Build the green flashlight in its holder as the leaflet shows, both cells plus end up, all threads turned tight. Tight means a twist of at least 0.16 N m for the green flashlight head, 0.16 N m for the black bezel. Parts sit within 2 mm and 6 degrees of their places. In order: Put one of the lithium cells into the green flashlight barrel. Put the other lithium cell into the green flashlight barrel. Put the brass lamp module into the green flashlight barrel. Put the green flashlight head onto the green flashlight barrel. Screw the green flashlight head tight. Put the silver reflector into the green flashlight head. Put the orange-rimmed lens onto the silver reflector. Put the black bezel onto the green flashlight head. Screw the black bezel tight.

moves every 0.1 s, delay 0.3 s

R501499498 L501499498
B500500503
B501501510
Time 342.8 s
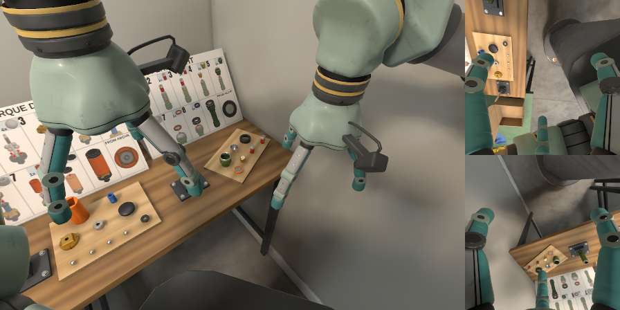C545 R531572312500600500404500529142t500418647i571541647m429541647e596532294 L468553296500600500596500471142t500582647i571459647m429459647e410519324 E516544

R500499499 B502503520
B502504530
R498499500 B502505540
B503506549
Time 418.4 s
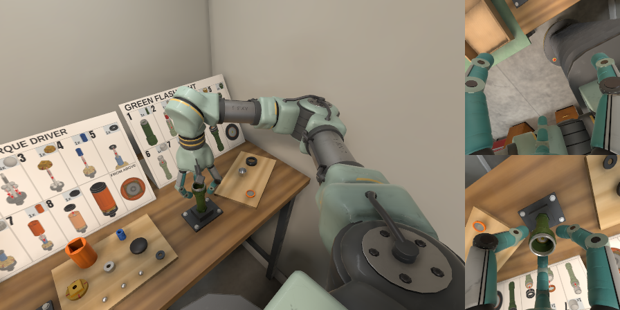C539 R476615353500600500403500525047t500468647i528515647m473516647e545565358 L426554233500600500571500570142t500582647i571459647m429459647e373521196 E456539

R504467504501494500500t500501500i499500500m501499500
R513467515501490500500
R523472528500484500500
R532487538500481500500
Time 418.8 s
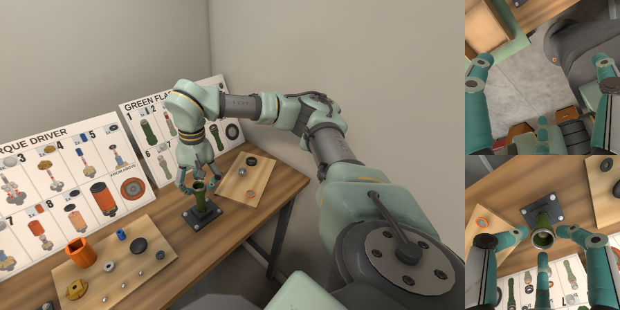C539 R476610353500600500402500522047t500468647i527515647m473516647e545563358 L426554233500600500571500570142t500582647i571459647m429459647e373521196 E456539

R535503544500479500500
R536517545500479500500
R535525544500478500500
R533530541500478500500
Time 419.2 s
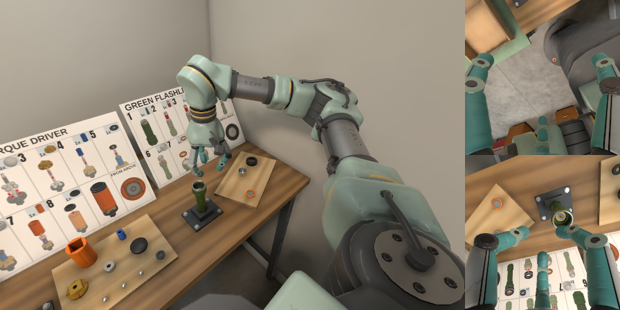C539 R484602363500600500400500504045t500469647i527515647m474515647e552556358 L426554233500600500571500570142t500582647i571459647m429459647e374521196 E456539

R532532540501478500500
R530535538501478500500
R530536536501479500500
R526535531501481500500
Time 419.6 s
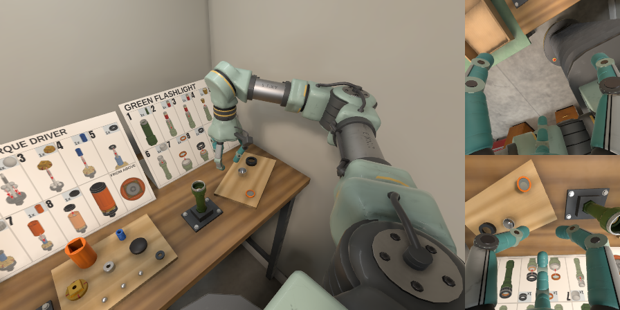C539 R495611378500600499402500478045t500469647i527515647m474515647e561558355 L426554233500600500571500570142t500582647i571459647m429459647e373521195 E456539

R522532526501483500500
R515527517501487500500
R509521511501490500500
R504511504
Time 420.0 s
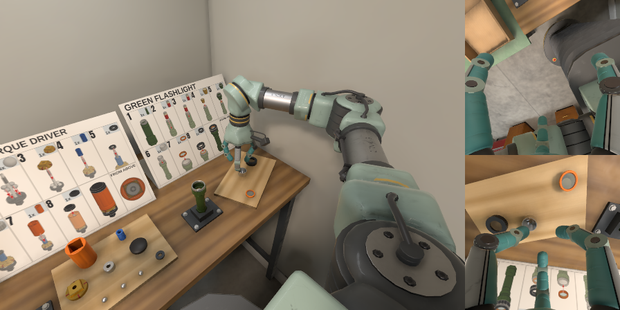C539 R505624391500600499410499455045t500469647i527515647m474515647e565561354 L426554233500600500571500570142t500582647i571459647m429459647e373521195 E456539

hold
hold
hold
hold
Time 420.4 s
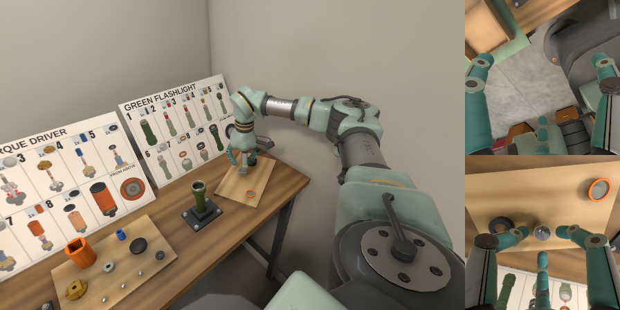C539 R508631395500600499416500446045t500469647i527515647m474515647e565564354 L426554233500600500571500570142t500582647i571459647m429459647e373521195 E456539

hold
hold
R499498498
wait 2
R500504499
R500511498
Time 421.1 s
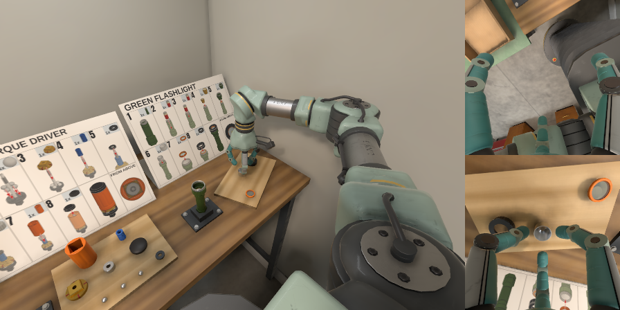C539 R508631395500600500416500446045t500469647i527515647m474515647e565564354 L426554233500600500571500570142t500582647i571459647m429459647e373521195 E456539

R500516498
R500516498t500505500i496498500m504498500
R500512499t500506500m504497500
R500508498t500506500i495498500m504497500
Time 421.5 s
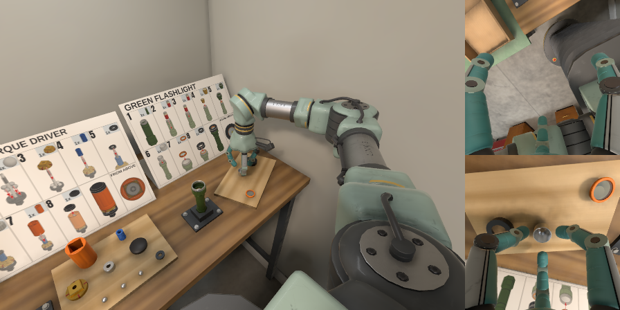C539 R508634395500600500416500446045t500469647i527515647m474515647e565565354 L426554233500600500571500570142t500582647i571459647m429459647e373521196 E456539

Rt500506500i495498500m504497500
Rt500506500i496497500m504498500
Rt500506500i496497500m505498500
R500499499t500506500i496497500m505498500
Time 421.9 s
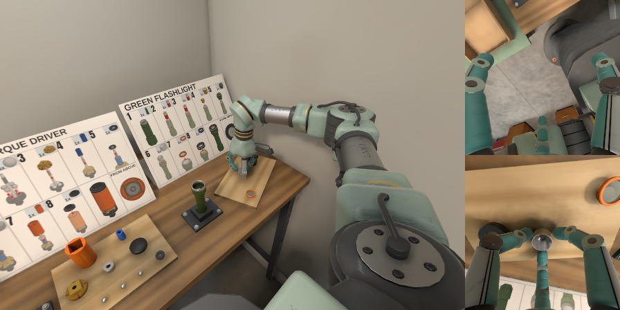C539 R508638395500600500416500446036t500475647i523513647m477513647e564567354 L426554233500600500571500570142t500582647i571459647m429459647e373521195 E456539

Rt500503499i497498499m503498499
Rt500506497i492495496m508495496
R500496498t500510495i486492493m513492493
R500491498t500511494i485492492m514491492
R497482495500499500500m513492493
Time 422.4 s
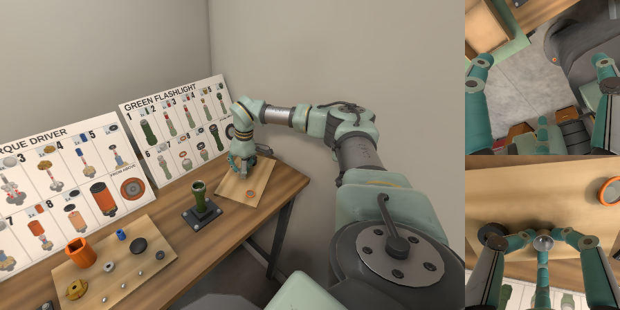C539 R508638395500600500416500446027t500480648i520511647m481512647e564567354 L426554233500600500571500570142t500582647i571459647m429459647e373521195 E456539

R493474490500496500500
R486466480500489500500
R478461470500478500500i487493494
R472459462500469500500
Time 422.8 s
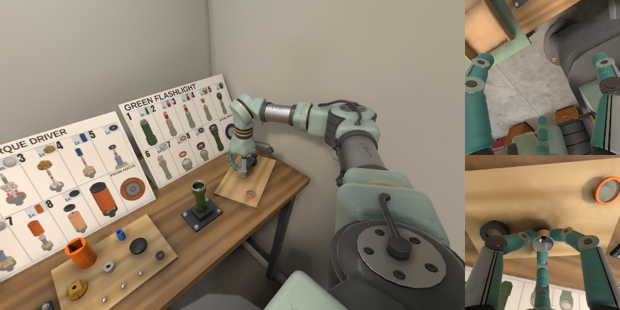C539 R507635394500600500416500445025t500481646i519511646m481510646e564566353 L426554233500600500571500570142t500582647i571459647m429459647e373521195 E456539

R468459457500465500500
R466460455500463500500
R465462453500463500500
R464464452500463500500
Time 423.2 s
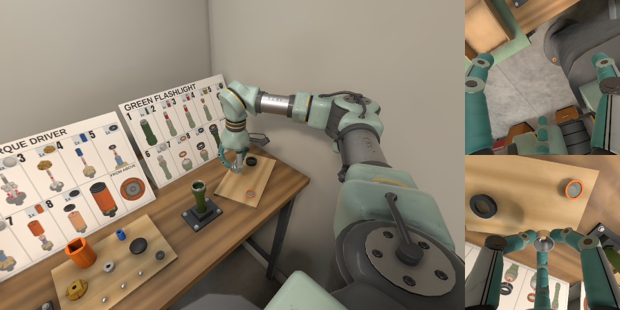C539 R500623385500600500433500425025t500481646i518511646m481510646e564562354 L426554233500600500571500570142t500582647i571459647m429459647e373521195 E456539

R464466451500463500500
R465470453500465500500
R468478457500469500500
R475489465499475500500
